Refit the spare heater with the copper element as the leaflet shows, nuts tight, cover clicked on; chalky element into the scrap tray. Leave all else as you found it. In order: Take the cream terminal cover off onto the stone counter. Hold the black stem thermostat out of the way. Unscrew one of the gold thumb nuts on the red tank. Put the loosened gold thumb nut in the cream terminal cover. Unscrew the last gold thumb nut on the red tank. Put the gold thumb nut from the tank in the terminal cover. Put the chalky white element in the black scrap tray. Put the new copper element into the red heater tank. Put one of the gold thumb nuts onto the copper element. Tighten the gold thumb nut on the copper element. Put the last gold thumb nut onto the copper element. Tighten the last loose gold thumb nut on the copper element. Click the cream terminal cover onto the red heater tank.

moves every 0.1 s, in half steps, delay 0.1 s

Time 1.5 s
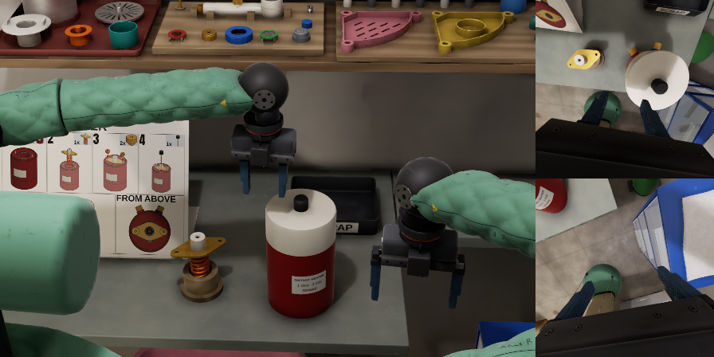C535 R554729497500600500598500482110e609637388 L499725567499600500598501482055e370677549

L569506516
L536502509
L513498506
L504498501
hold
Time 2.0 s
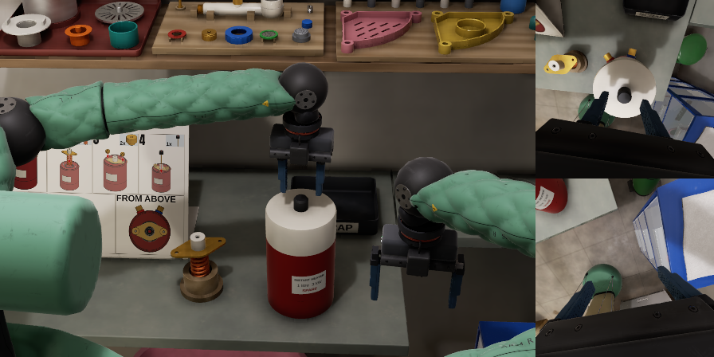C535 R554728497500600500598500482110e609637388 L513727571500600500598500482055e387678548

L500498498
hold
hold
hold
hold
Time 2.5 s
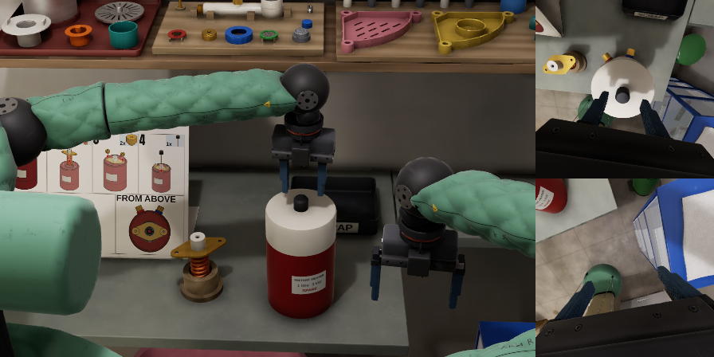C535 R554729497500600500598500482110e609637388 L513728571500600501598500482055e388678548

hold
hold
L495494497
L493492497
hold
hold
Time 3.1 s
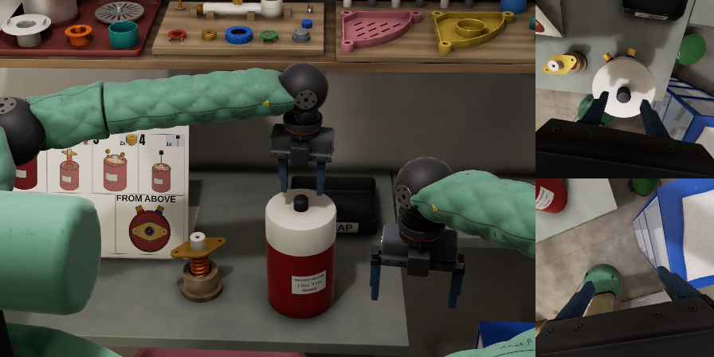C535 R554729497500600500598500482110e609637388 L513727571500600501598500482055e388678548

hold
L495514497
L493532495498500500500
L493538495
R498496498 L495534497
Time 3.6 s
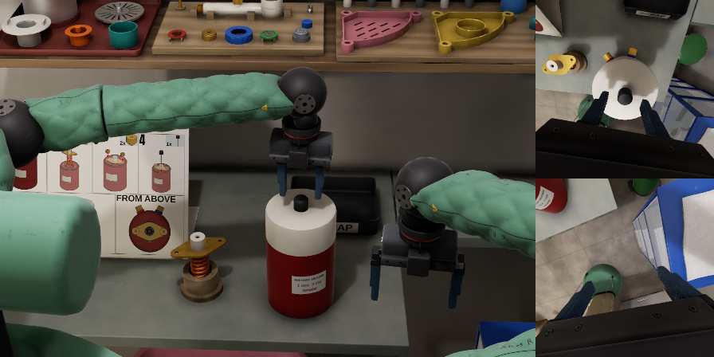C535 R554729497500600500598500482110e609637388 L512731571500600500598500482055e387680548

L497518496
hold
hold
L498496498500500498460
L498496498500500498460
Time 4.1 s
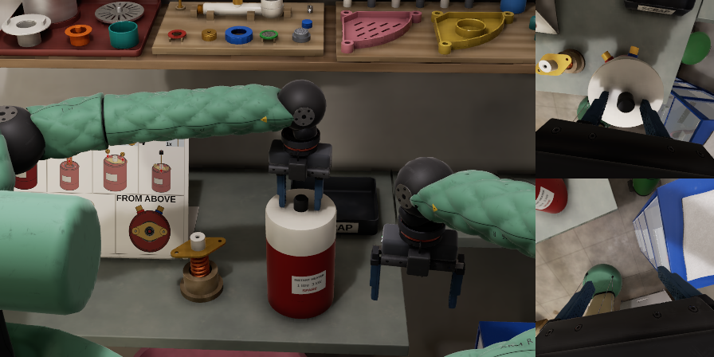C535 R554728497500600500598500482110e609637388 L512736570500600500598500482055e387683548

L496498499500500500460
L498498498500500500466
hold
hold
hold
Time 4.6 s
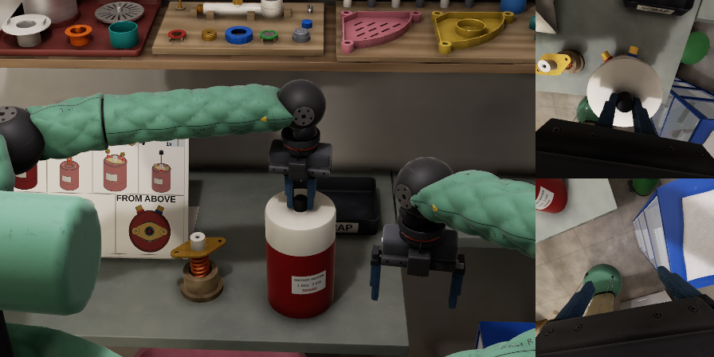C535 R554728497500600500598500482110e609637388 L512736570500600499598500482027e387683548

L496498499
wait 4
L496490499
L496482499
L496476499
L496474499
L498470498
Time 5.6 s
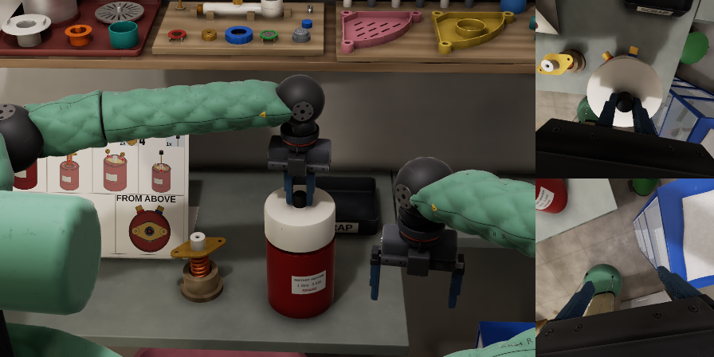C535 R554728497500600500598500482110e609637388 L512733570500600499598500482027e386682548

L498468498
L498476498
hold
hold
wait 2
L497496496
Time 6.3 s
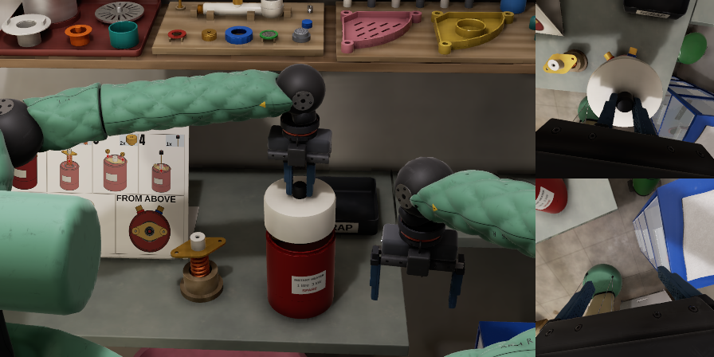C535 R554728497500600500598500482110e609637388 L512728571500600499598500482027e387679548

L499496496
L499496496
hold
hold
hold
R485498522500500500460 L498470498
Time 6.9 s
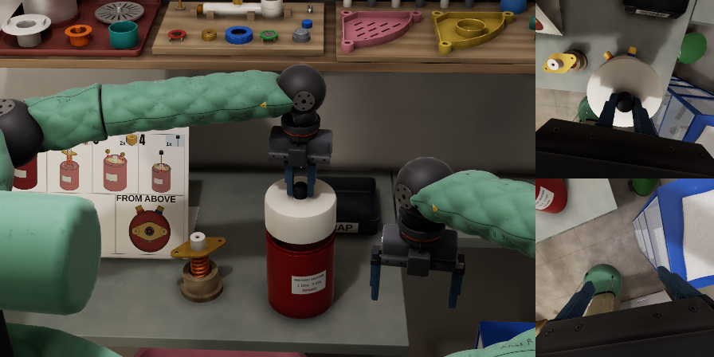C535 R554728497500600500598500482110e609637388 L512728570500600499598500482027e387679548

R469500549500500500460 L496446499
R454504572500500500460 L484446498
R446504587500500500460 L471458498
R438506600502500500472 L445472496
R435506607502500500500 L410490493
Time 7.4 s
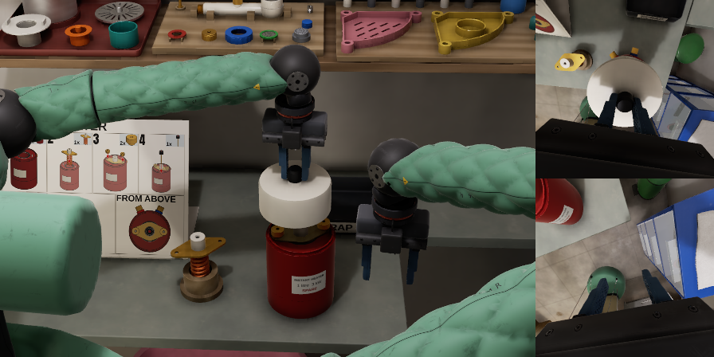C535 R545730514500600499598500482051e602626409 L509718570500600500598500482027e384674548

R430506614 L383504491e402510509
R428506616 L374514493e393512504
R432506613 L375522490
R434508613 L377530490
R436506611e440522628 L381532491
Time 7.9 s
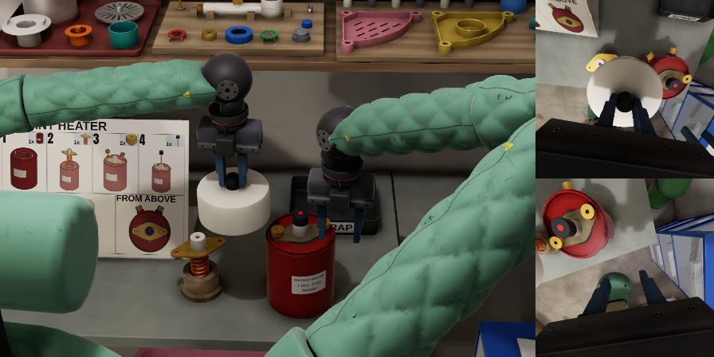C535 R527733544501600499598499482050e585617445 L478722568501600500598499482027e356675549

R436506611e455548620 L383534491
R445506593e467556602 L383534491
R461504566e483558575 L381536491
R475498538e493546550 L381538491
R489498518 L383546489
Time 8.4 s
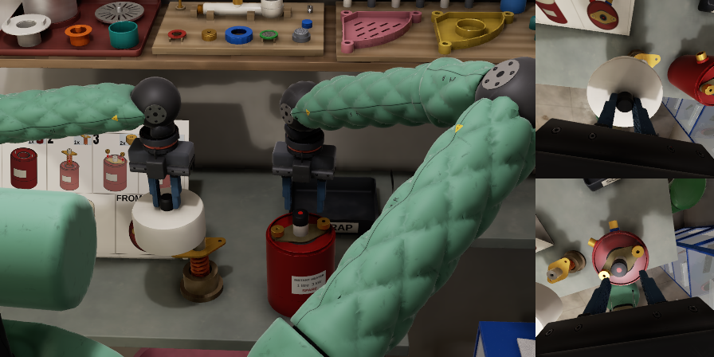C535 R513735569500600499598500482050e575625469 L446733567501600500598499482027e325682543

R495496507 L400562491
R496496501 L424586495
R498498500e491512520 L449608497e465554483
L469616498
L484610498
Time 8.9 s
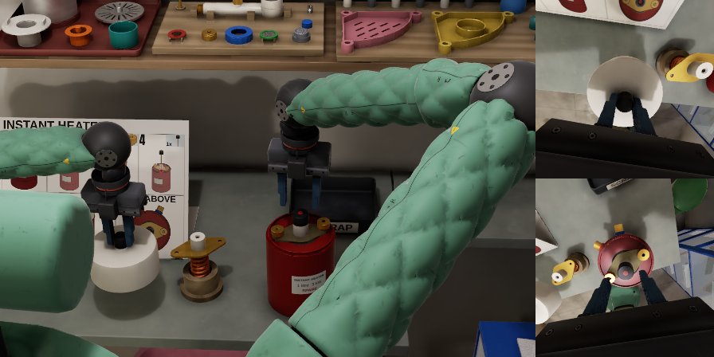C535 R512735570500600500598500482050e575628472 L425755566500600499598499482027e303693535

L491598497
L495572497
L497546496
L499522496502500500523
hold
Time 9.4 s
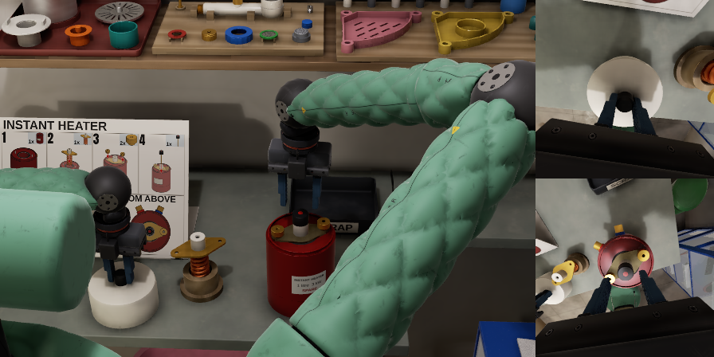C535 R512735570500600500598500482050e575628472 L423777566500600499598500482027e302704533

hold
hold
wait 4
R499494494 L502498500
hold
hold
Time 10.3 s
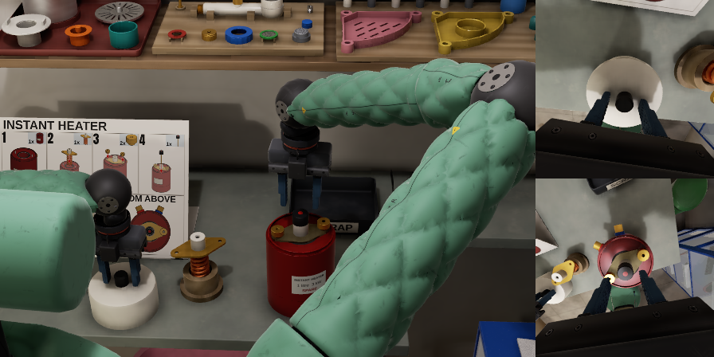C535 R512735570500600500598500482050e575628471 L423777566500600500598500482050e302705534

L500496498
R500496498
R500498498 L500494498
R502512500 L500472498
R502530500 L502442498500504500484e509472507
R502538498 L514416500500516500500
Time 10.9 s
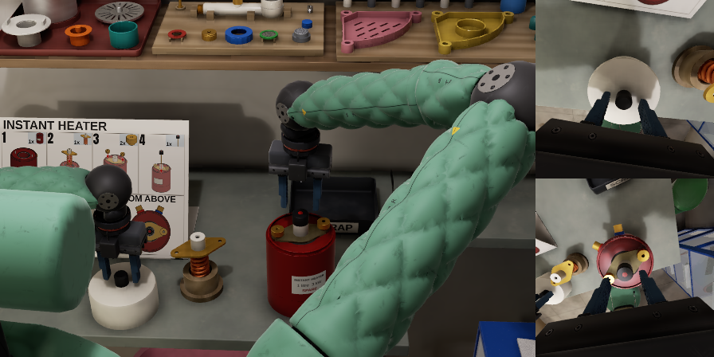C535 R512737570500600500598500482050e575628472 L423773566500600500598500482050e302704534

R500536498500500500460 L531400502500528500500
R500522498500500500460 L555392504500536500500
R500506498500500500460 L574392507500538500500
R502498498502500502467 L582392508500538500500
L576398507500536500500e581454530
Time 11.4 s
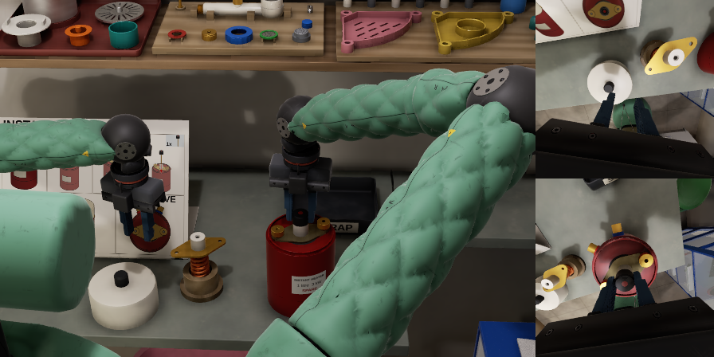C535 R512743570500600500598500482031e574631474 L437747567501600500589499455034e311691539

R499498496500500500500 L561418503500530500500
L543442502500522500500
L518470501500512500500
L504486501
R498498498
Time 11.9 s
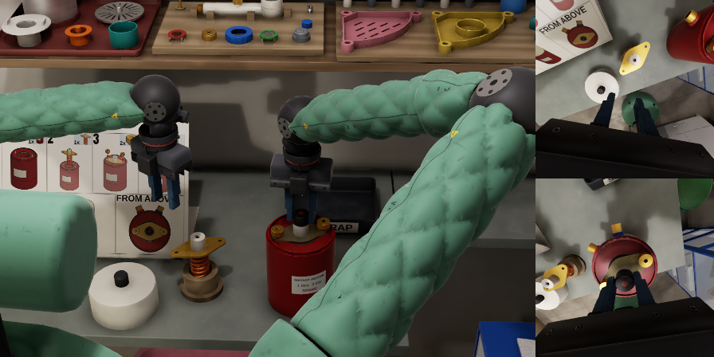C535 R512743570500600500598500482031e575631474 L449731569500600500578500437034e325682543

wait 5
L498498498
hold
hold
R498470498 L498498498
R498438498 L502498498
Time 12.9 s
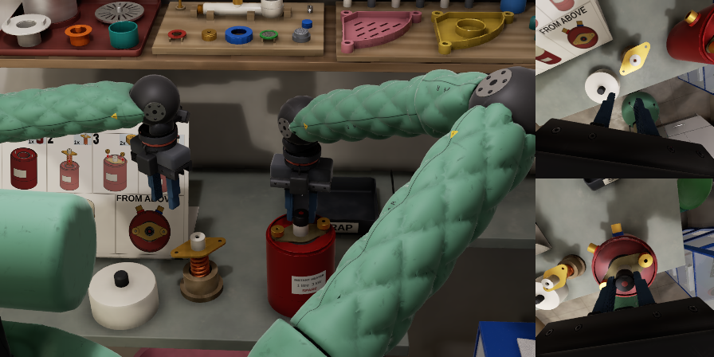C535 R512743570500600500598500482031e575631474 L449731569500600500578500437034e325682543

R498400498 L521500495500506500500
R500380498e508490483 L550506495500514500500
R512380502e520510485 L586512495500522500500
R529394508e515510490 L615518497500528500500
R553402518e505498491 L627520495502532500500
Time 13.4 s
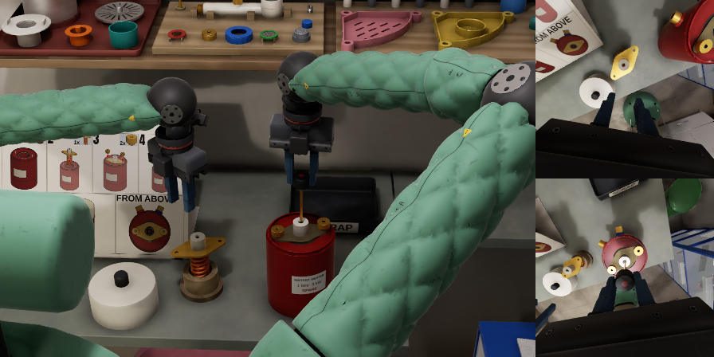C535 R513719571500600500598500482031e578626466 L459733568500600499572499430034e335683546

R571400526e503494491 L625522496502532500500
R577398529e500496498 L620518494500530500500
R577394529e494496503 L614516493500530498500
R577396527e491496507 L588512495502524498500
R575402527e486496516 L552506496502514498500
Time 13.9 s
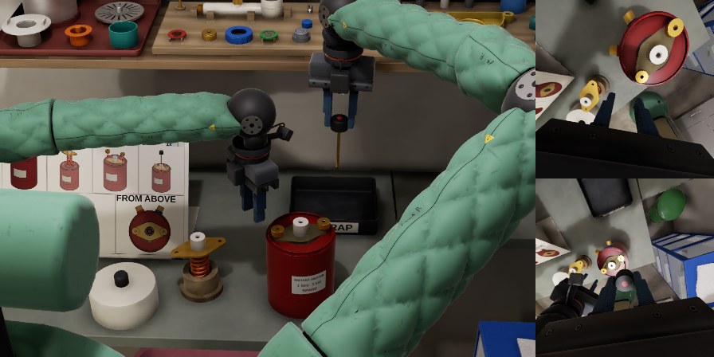C535 R532692578499600500598501482031e580623460 L493739568499600499549499413034e368686550

R573400530e481494521 L524500498502508498500
R571402528e480498527 L510498499
R556422520
R538448512
R519472505 L500498498
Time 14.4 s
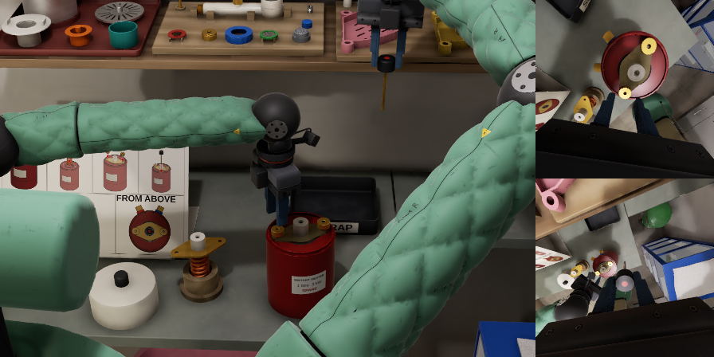C535 R552668585499600500598501482031e578619460 L501740568500600500542500409034e375686550

hold
L498496498
hold
hold
hold
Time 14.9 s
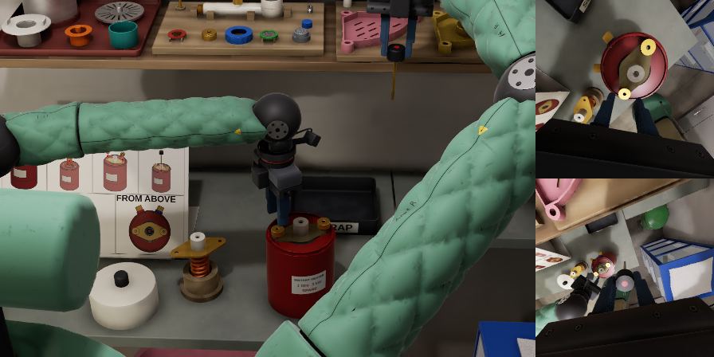C535 R555665586500600500598500482031e577619460 L501740568500600500542500409034e375686550

R496496499
R494496499
hold
hold
hold
L497512496500516500500
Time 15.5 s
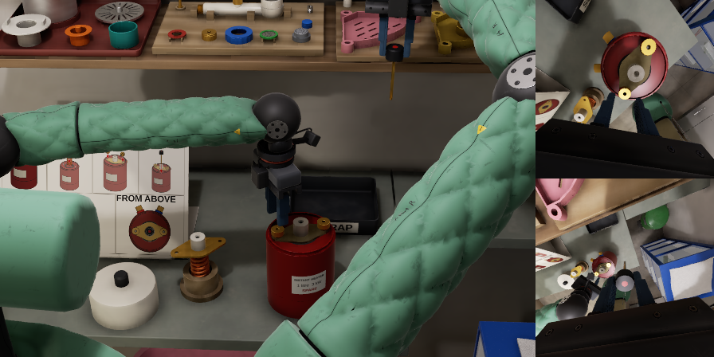C535 R554665587500600500598500482031e577619460 L501740568500600500542500409034e375686550

L497530496500530500500
L498542498500522500500
L496540499500508500466
L496524499
hold
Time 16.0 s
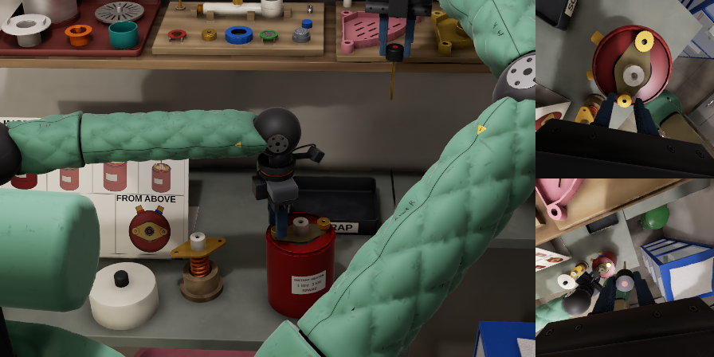C535 R554665587500600500598500482031e577619460 L501749568500600500528500404034e375691550

hold
hold
hold
L498498498500456500500
L498498498500410500500
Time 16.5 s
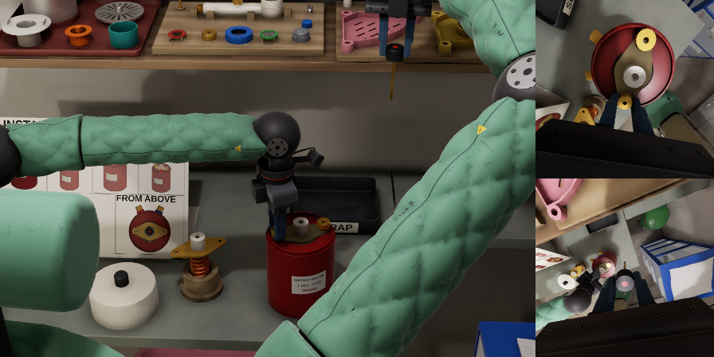C535 R554665586500600500598500482031e577619460 L501749568500600499540500408024e375691550

L498498498502392500500
L498498498500392500500
L497498496500388500500
L497498496500392500500
L497498496500390500500
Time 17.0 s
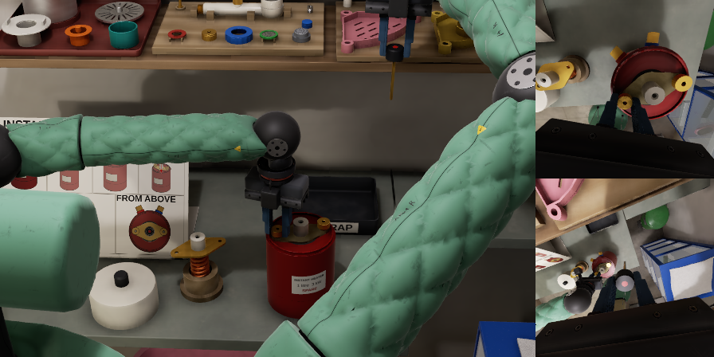C535 R554665587500600500598500482031e577619460 L501749568500600500597500476024e375691550

L497498496500390502500
L497498496500392502500e512502498
L497498496500392500500
L497498496500388500500
L497498496500392500500
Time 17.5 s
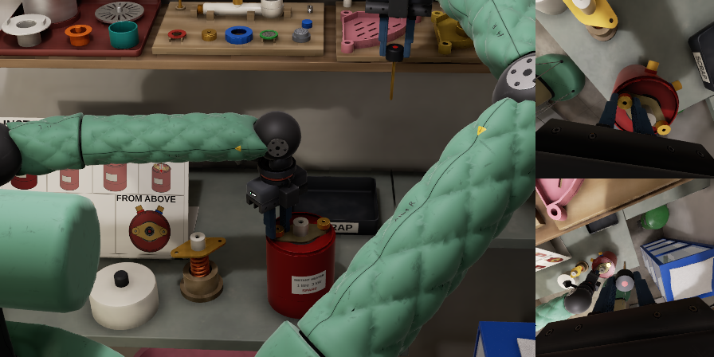C535 R554665586500600500598500482031e577619460 L501749568500600500571500570024e375691550

L497498496500392500500
L497498496500392500500
L497498496500390500500
L497498496500392500500
L497498496500390500500
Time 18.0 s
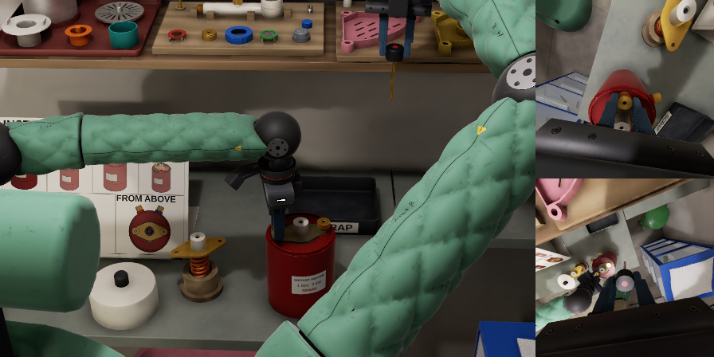C535 R554665587500600500598500482031e577619460 L501749568500600500477500597024e375690550

L497498496500392500500e516504500
L497498496500390500500
L497498496500392500500
L497498496500388500500
L497498496500390500500
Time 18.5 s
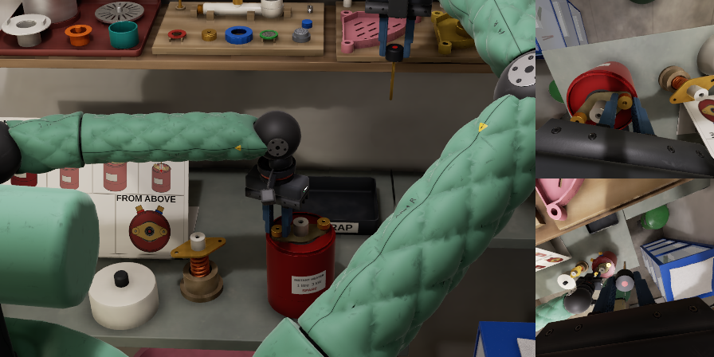C535 R554665586500600500598500482031e577618460 L501749568500600500405500532024e375690550

L497498496500392500500
L497498496500392500500e514502498
Re489518524 L497498496500392500500
L497498496500390500500
L497498496500390500500
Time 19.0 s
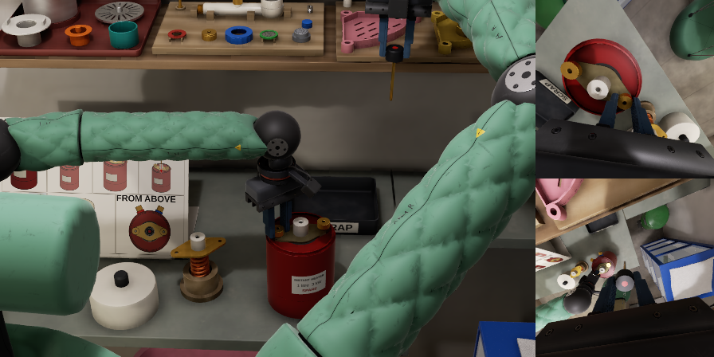C535 R554665587500600500598500482031e577620460 L501749568500600500423500436024e375688550

L497498496500390500500
L500498498500432500510
L500498498500516500500
L500498498500584500500
L498496498500608500500
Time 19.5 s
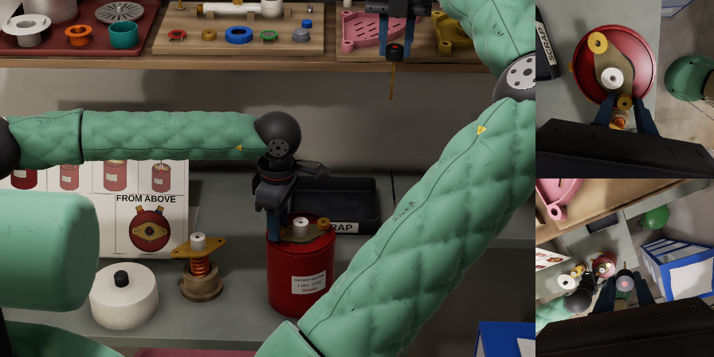C535 R554665586500600500598500482031e577619460 L501750568500600500455500411034e376687550

L497496496500610500500
L497496496500610500500
L497496496500610500500
L498498498500608500500
L498498498500608500500
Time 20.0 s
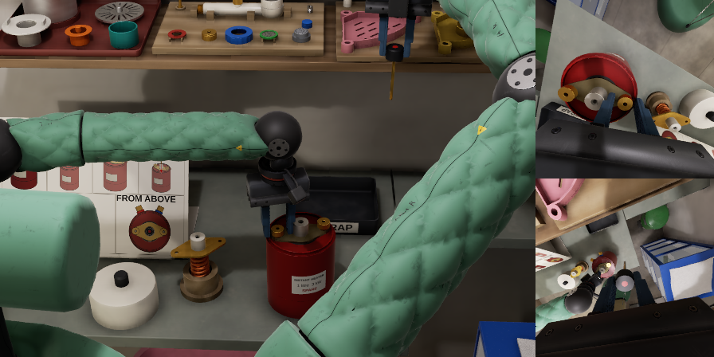C535 R554665586500600500598500482031e577619460 L501749567500600500400500492034e376689550

L498498498500610500500
L498496498500610498500
L498496498500612498500
L496496499500610500500
L495496497500610500500
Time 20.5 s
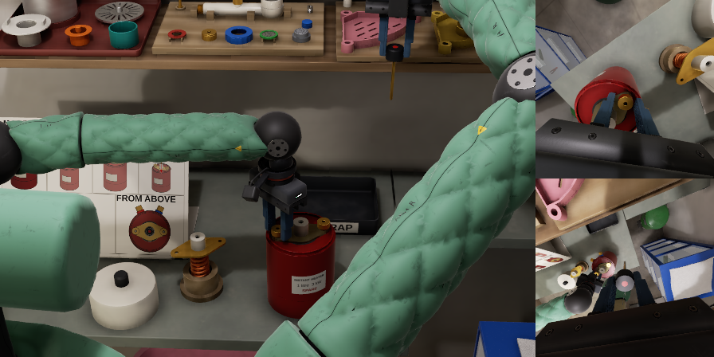C535 R554665587500600500598500482031e577619460 L501750567500600500441500581034e376690550

L497496496500610500500
L498496498500610500500
L498496498500610500500
L498496498500606498500
L498496498500610498500
